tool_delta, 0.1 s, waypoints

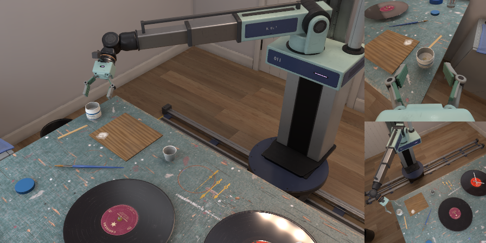R -345 817 1195, -19 50 -85, -98 0 22, 82. Camera 879, -2 62 78, 100 3 0

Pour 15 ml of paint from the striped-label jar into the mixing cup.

R493500564
